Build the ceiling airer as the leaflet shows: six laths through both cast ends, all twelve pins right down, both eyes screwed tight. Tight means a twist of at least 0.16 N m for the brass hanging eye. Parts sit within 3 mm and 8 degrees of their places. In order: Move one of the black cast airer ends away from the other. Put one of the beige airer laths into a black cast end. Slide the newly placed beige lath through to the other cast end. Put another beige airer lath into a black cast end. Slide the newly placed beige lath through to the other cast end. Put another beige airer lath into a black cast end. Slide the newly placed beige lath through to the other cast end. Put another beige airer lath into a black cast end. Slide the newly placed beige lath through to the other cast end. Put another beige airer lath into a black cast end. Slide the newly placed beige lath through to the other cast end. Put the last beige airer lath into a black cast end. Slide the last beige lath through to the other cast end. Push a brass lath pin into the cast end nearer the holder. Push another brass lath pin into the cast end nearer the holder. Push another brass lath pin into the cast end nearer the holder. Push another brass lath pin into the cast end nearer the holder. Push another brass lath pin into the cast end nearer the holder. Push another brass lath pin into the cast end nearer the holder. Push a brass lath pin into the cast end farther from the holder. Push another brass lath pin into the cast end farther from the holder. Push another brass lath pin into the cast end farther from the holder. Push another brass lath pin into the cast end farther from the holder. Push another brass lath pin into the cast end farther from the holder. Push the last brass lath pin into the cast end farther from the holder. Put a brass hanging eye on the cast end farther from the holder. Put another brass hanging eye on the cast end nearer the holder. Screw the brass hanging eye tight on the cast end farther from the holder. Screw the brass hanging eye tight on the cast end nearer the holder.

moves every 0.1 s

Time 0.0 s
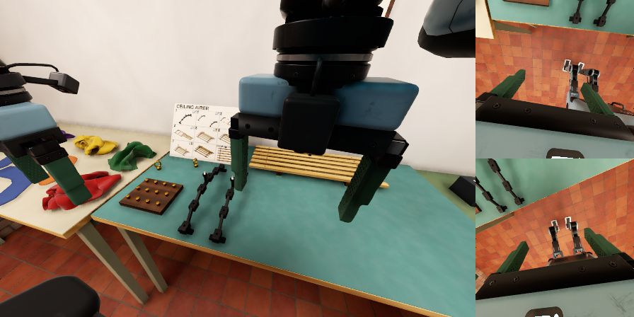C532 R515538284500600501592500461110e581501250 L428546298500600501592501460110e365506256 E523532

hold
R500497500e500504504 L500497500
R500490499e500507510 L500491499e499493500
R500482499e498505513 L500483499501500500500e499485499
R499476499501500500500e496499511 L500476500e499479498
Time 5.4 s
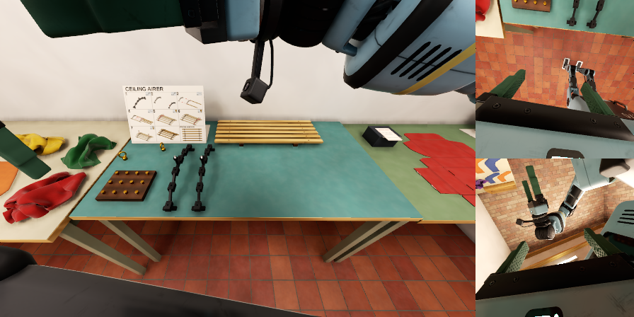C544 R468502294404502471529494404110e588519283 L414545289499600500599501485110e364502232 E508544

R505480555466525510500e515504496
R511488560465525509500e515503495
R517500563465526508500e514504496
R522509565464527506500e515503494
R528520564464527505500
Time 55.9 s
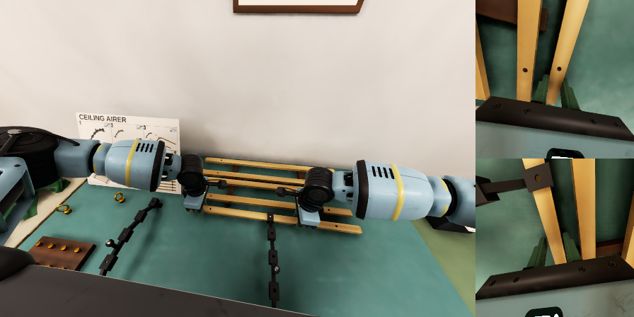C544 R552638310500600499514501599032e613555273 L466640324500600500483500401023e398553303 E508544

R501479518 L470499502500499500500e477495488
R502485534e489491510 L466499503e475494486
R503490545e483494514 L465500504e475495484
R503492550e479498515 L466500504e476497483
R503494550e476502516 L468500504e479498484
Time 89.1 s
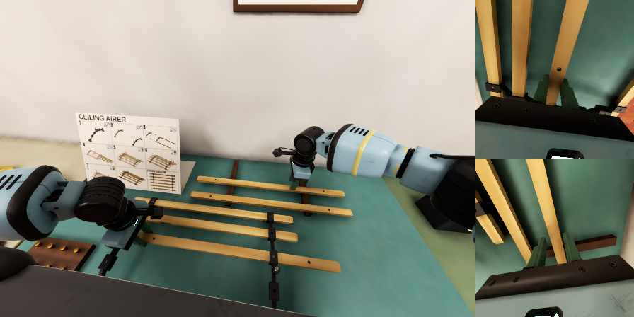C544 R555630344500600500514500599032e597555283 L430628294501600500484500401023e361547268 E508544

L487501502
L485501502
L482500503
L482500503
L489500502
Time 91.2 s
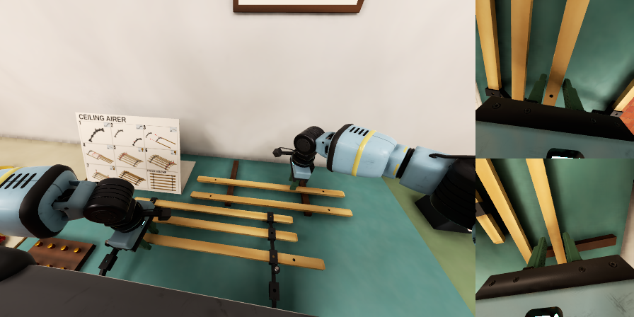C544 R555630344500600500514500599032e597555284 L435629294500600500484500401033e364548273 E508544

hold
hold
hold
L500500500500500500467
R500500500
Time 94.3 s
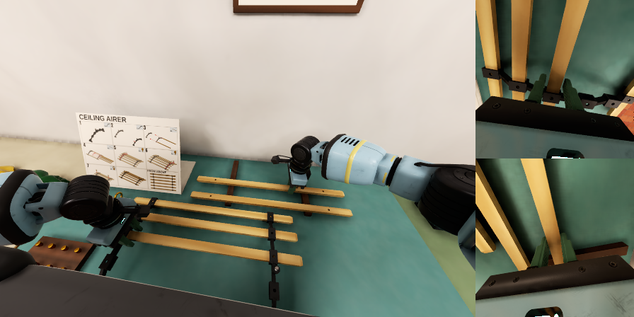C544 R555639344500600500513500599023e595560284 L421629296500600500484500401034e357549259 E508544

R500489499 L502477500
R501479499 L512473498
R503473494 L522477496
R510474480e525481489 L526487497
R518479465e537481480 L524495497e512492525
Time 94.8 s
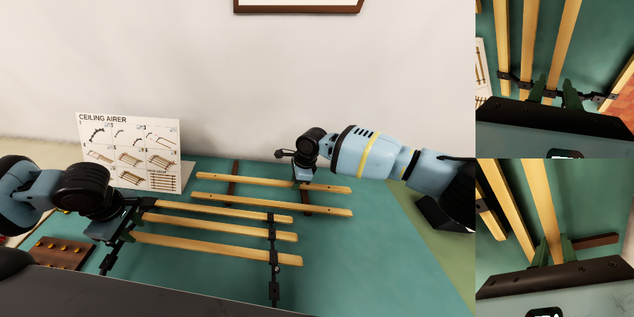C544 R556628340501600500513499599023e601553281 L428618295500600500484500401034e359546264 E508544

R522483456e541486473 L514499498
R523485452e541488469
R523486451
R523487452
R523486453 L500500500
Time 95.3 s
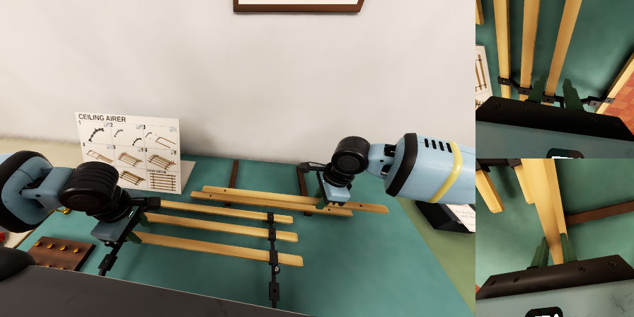C544 R568619315500600501513499599023e622547264 L432617294500600500484500401034e361544268 E508544

R522487452499501500500
R515484454e524491464
R506481459
R494484473
R486487487
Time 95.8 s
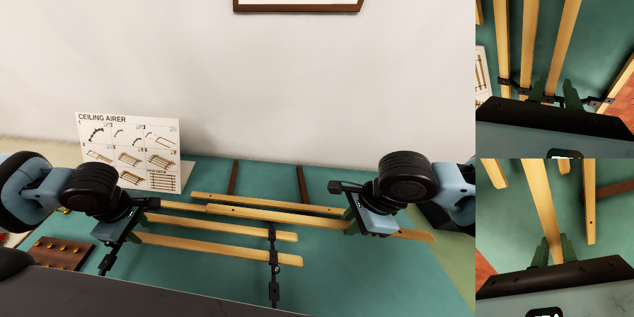C544 R573611293500600501514499599023e633543248 L432617294500600500484500401034e361544268 E508544

R489493496
hold
hold
hold
B496498500
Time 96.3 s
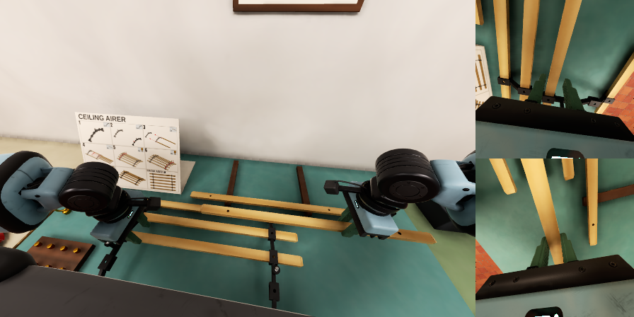C544 R570609292500600500514500599023e632542249 L432617294500600500484500401034e361544268 E508544

B487494500
B473487500
B461481500
B452477500
B449475500
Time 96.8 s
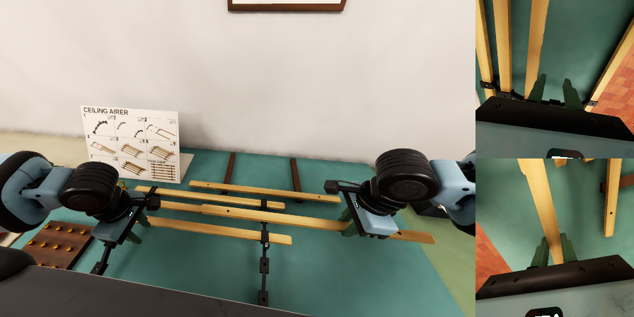C544 R570609292500600500514500599023e632542249 L432617294500600500484500401034e361544268 E508544

R499500500 B451476500
B458480500
B468485500
B481491501
hold
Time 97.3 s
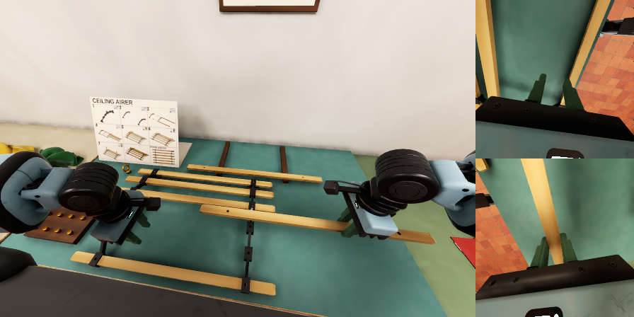C544 R570609292500600501514499599023e632542250 L432617294500600501484501401034e361544269 E508544

hold
hold
hold
hold
hold
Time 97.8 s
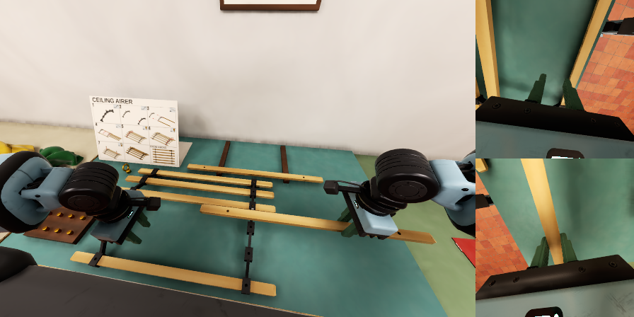C544 R570609292500600500514500599023e632542249 L432617294500600500484500401034e361544268 E508544

hold
hold
hold
hold
R510502498 L500500500500500500516
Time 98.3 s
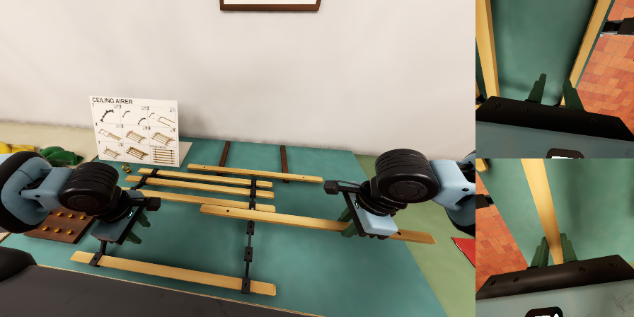C544 R570609292500600500514500599023e632542249 L432617294500600500484500401034e361544268 E508544

R522505496 L501499501
R533508494 L509495502
R541510493 L519491504
R546511492500501500500 L529486508
R548512492 L536482510
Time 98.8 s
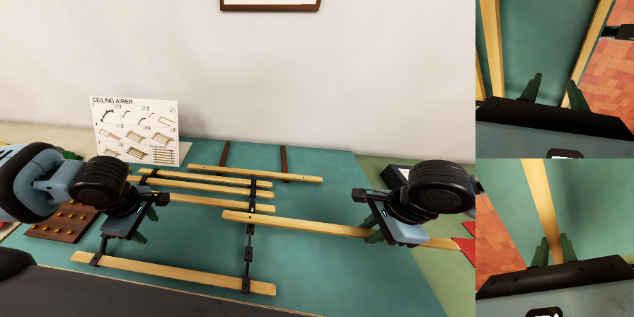C544 R588613288500600500514500599023e639546233 L439613296500600500484500401050e366542276 E508544

R548512492 L541480511500499500500
R548512491 L543479512e538482538
R543513491501501500500 L543479512e540481534
R537515492 L542479511e540484529
R528519494 L540480510499499500500e536484524
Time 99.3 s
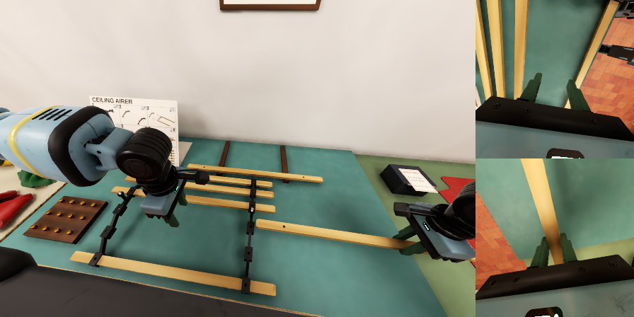C544 R612621283500600500515500599023e642548215 L462602302500600501485501401050e386532295 E508544

R517520495 L536482510
R502514498 L528487508
R491506501 L520491505
R489501501 L510495503
hold
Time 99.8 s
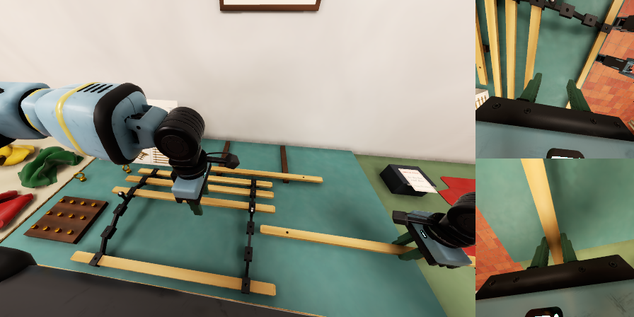C544 R613627282500600500515500599023e642549215 L476596305500600500486500401050e399528301 E508544

hold
L500500500
R499500501
R496501501
R493501502
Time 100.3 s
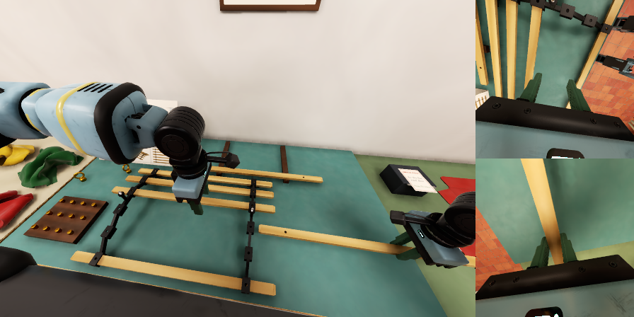C544 R612628283500600500515500599023e642549216 L476596305500600500486500401050e399528301 E508544

R492501502
R493501501
R495500501
R496500501
R495500500
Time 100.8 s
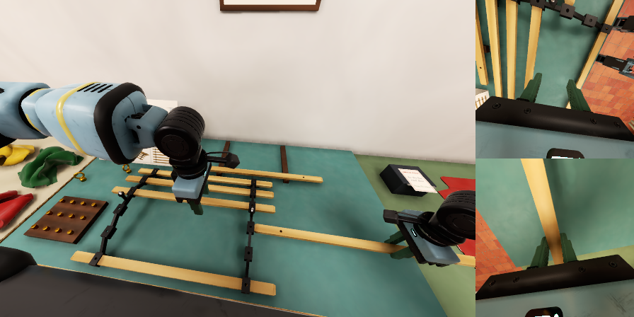C544 R609628283500600500515499599023e642550218 L476596305500600500486500401050e399528301 E508544

R495500500
R495500501
R495500501
R496500500
hold
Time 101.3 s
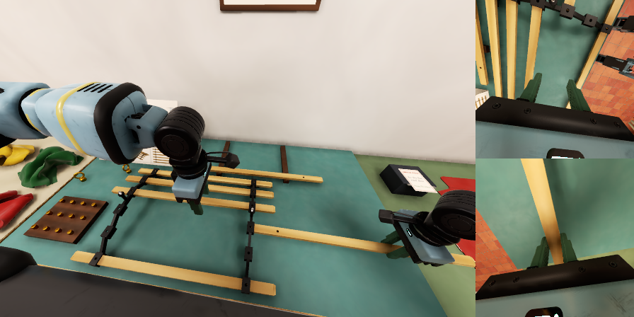C544 R607628284500600500515499599023e642550220 L476596305500600500486500401050e399528301 E508544

hold
hold
R489500502e499496509 L500500500500500500486
R476500504e497498518
R464499507e494501528
R456500507e491502535
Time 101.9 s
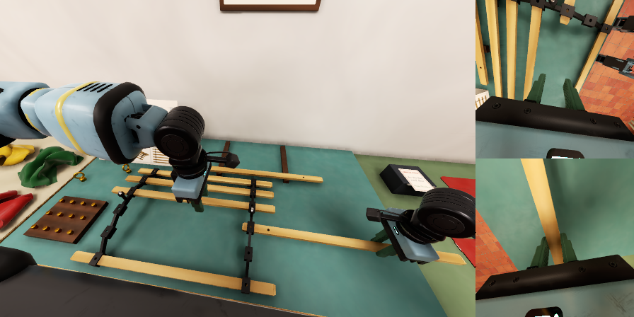C544 R598628285500600501515499599023e641549227 L476596305500600500486500401036e399528301 E508544

R452500508e488501540 L500500500
R451500508e485501542 L499501500
R451501508e482502543 L493506501
R451501507499499501500 L484513502
R450500507 L476520504
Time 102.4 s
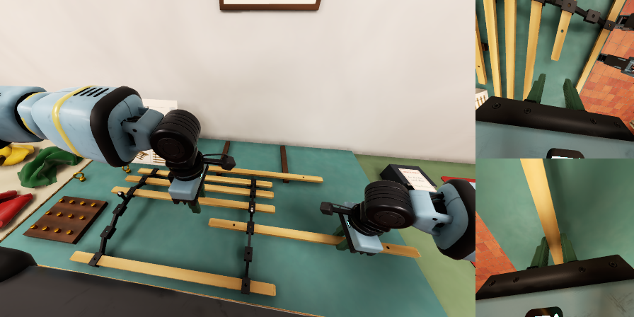C544 R571628290500600500515500599023e632550250 L472598305500600500486500401036e396530300 E508544

R450500508 L470525505e473513487
R451500508 L467528505e473514485
R451501508 L465530505e470516482
R453501507 L467529504501500500500e473516482
R456500507 L470525504e478512483
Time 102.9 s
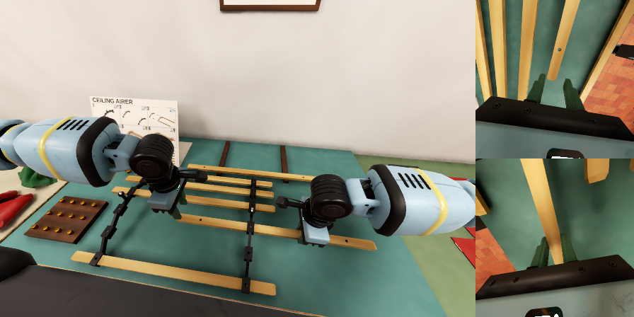C544 R545629295500600500514500599023e615553271 L455614309500600500486500401036e382539292 E508544

R465500506 L477519503
R474500504 L484513503
R487500502 L492507502
L497502501500500500500
L500500500
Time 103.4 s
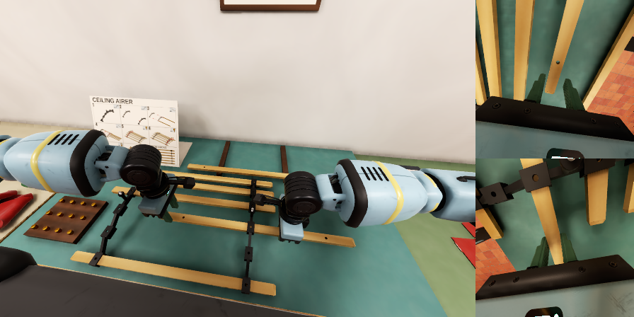C544 R533629297500600500514500599023e605555278 L448620310500600500485500401036e377542288 E508544

R500500500
L500502500
L501509501500502500500
L501517501
L501520501500502500500
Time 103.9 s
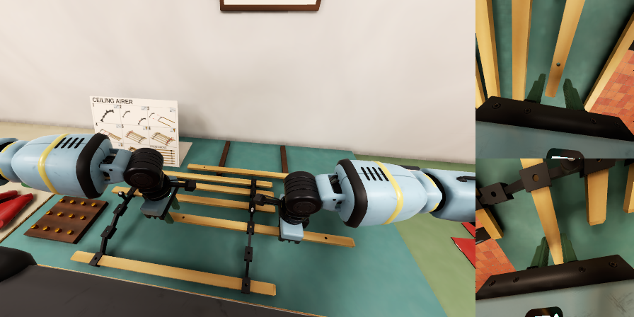C544 R533629297499600500514500599023e605555278 L448624310500600500484500401036e377544289 E508544

L500517500
L500510500500500500500
hold
hold
hold
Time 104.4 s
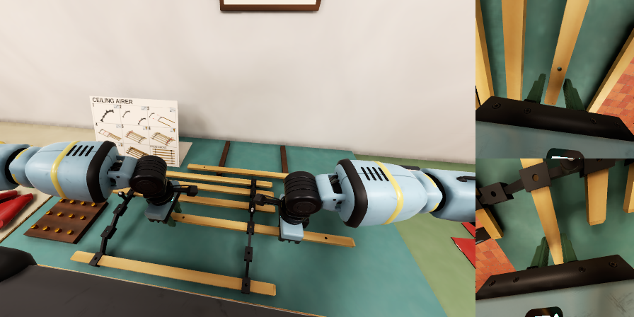C544 R533629297500600500514500599023e605555278 L448628310500600500483500401036e378546290 E508544

R500500500500500499510 L500500500500500500464
R500500500500500499509
R500500500500500500500
hold
hold
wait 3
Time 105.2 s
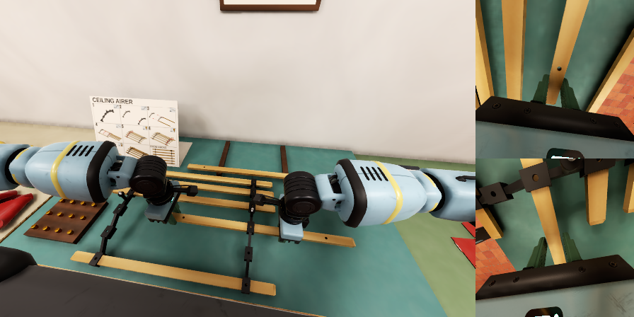C544 R533629297500600500514500599032e605554279 L448628310500600500483500401023e378546290 E508544

R500490500 L490500501
R501481503 L479500503
R501482518 L470500503
R502491534 L466500504e479498476
R503499545 L465500505e478497474
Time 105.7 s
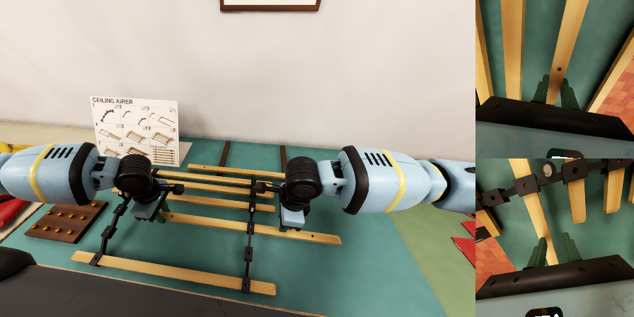C544 R534622304500600500514500599032e605551279 L436628312500600500483500401023e370546282 E508544

R504503549e487499508 L466500505500499500500e481499475
R504505549e484501509 L468500504
R504504551e481503510 L471499504
R504505550e479506510 L475500503
R504505551e476506510 L480500503
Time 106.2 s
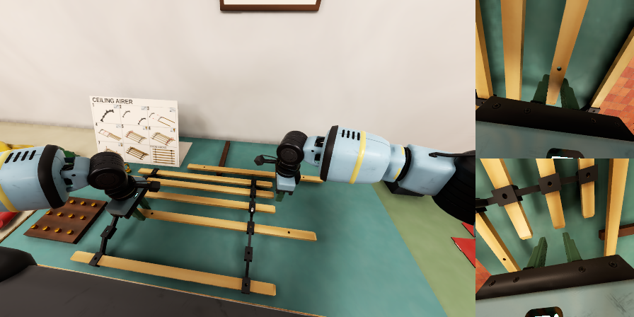C544 R537624331500600499514501599032e595553285 L420628314500600500483500401023e362546270 E508544

R504504550e471506511 L488499502501500500500
R504505550501500500500e466507511
R503505545e464507510 L500500500
R503505540e461508509
R503507531501500500500e464509506
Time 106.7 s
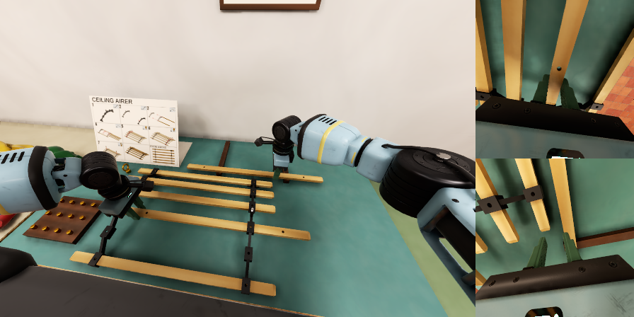C544 R540626356500600499514501599032e576556290 L417628314500600500483500401023e361546267 E508544

R502510521
R501509511
hold
hold
hold
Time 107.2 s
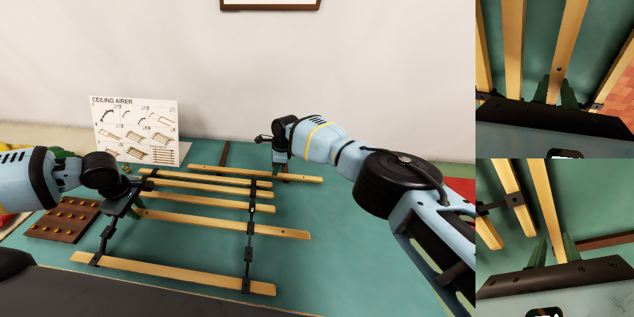C544 R540629362500600500514500599032e567559291 L417628314500600500483500401023e361546267 E508544

L498500500
L495501501
L492501501
L490500501
L488500502
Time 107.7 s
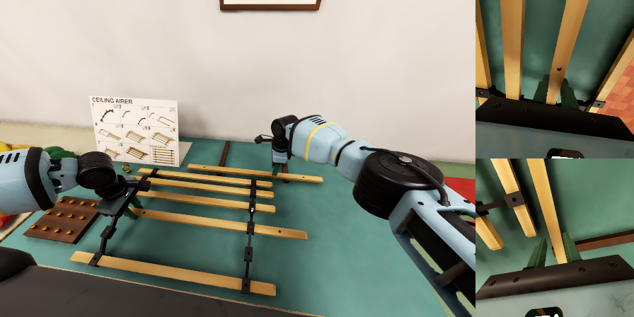C544 R540629362500600500514500599032e567559291 L414628314500600500483500401023e360547265 E508544

L486500503
L483500503
L483501502
L489501501
hold
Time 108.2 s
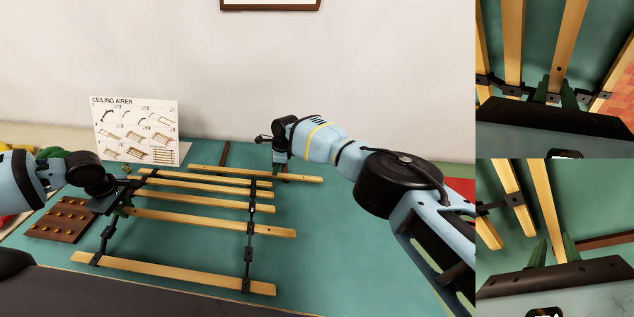C544 R540629362500600500514500599032e567559292 L406628316500600500483500401023e358547261 E508544

hold
hold
L500501500500500500510
hold
hold
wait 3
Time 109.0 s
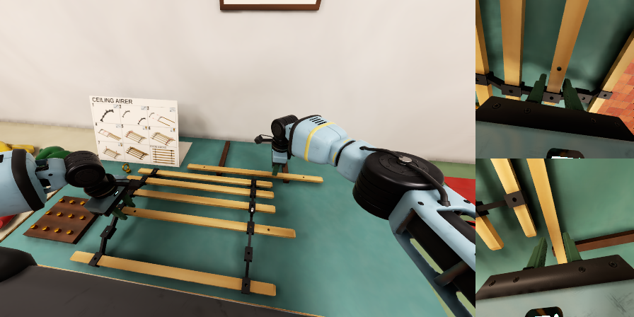C544 R540629362500600500514500599032e567559291 L406628316500600500483500401033e358547261 E508544

L509499499
L518499498
L525500497
L527500497e509496518
L524500496e509495517
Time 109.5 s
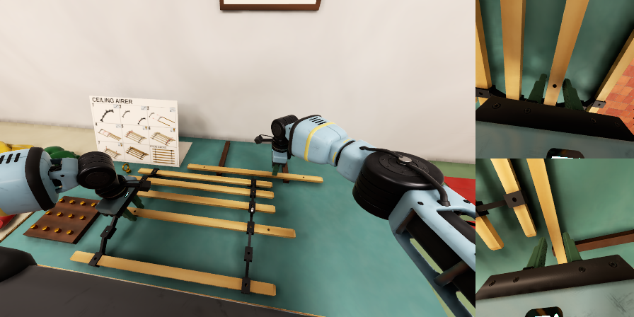C544 R540630362500600500514500599032e567559291 L416628314500600500483500401033e360547267 E508544

L519499497
R500501500 L510500498
hold
hold
L500500500
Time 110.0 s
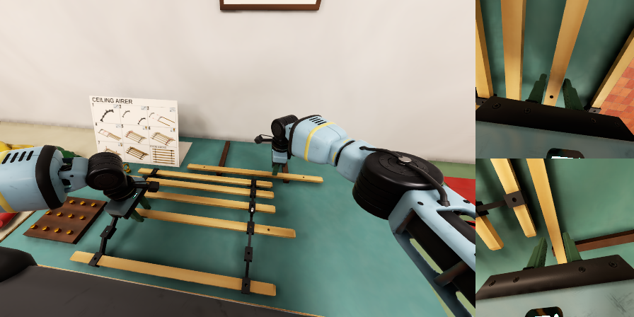C544 R540629362500600500514500599032e567559291 L421628314500600500483500401033e362546270 E508544

L500500500500500500467
hold
hold
hold
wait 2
R500509500 L491500501
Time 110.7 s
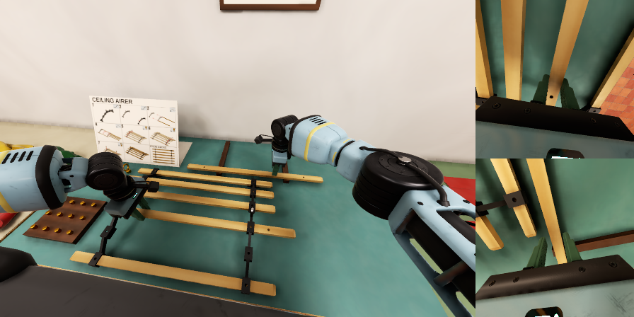C544 R540630362500600500514500599032e567559291 L421628314500600500483500401023e362546270 E508544

R500518501500499500500 L482500503
R499521500 L477500503
R499517501 L477500503
R500510500 L478500503
L481500503
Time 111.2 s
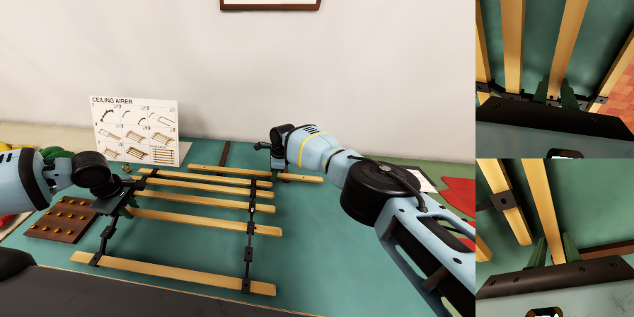C544 R540638362500600500513500599032e563564291 L410628315500600500483500401023e359547263 E508544

L489500502
L496501501
hold
hold
R500500500500500500468 L500500500500500500511
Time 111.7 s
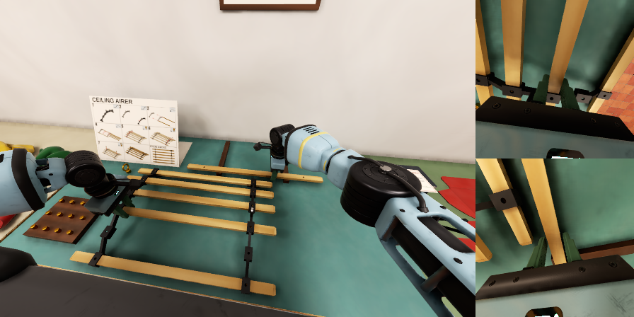C544 R540638362500600500513500599031e563564291 L407628316500600500483500401025e358547261 E508544

hold
hold
hold
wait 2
R500495500 L500489500500500500516
R500489500 L502477500
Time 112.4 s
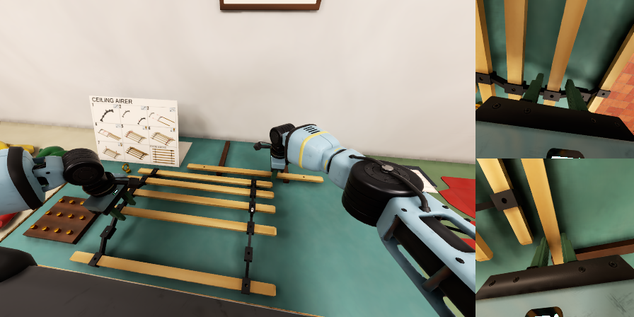C544 R540637362501600500513500599023e563564291 L407625316500600500483500401050e358547260 E508544

R500480499 L512473498
R501474496 L522477497
R504474488 L523486497
R506478478e542481495 L519495497
R507480471e544481492 L515500498
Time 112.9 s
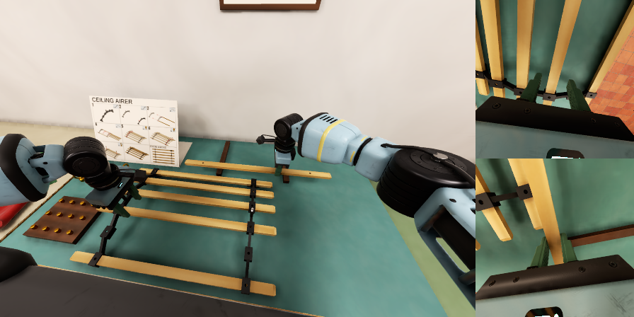C544 R542624355501600501513499599023e577556290 L416617314500600500483500401050e359545264 E508544

R509479464e545482488 L508500499
R511479456e547484484
R513480453e546485481 L500500500
R514483451e543487479
R516486450
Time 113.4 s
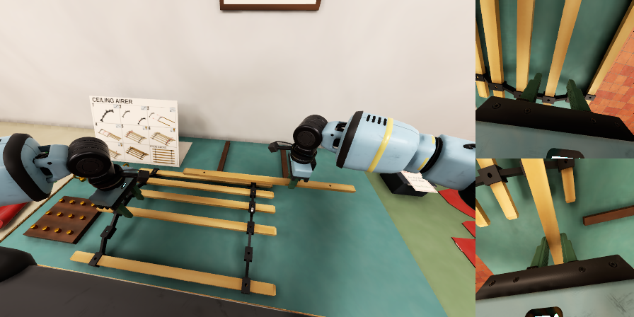C544 R548614331500600501513499599023e601547281 L418617314500600500483500401050e360545265 E508544

R517489450499501500500
R518494450
R519496449
R520496450e531495470
R520497450e529495468
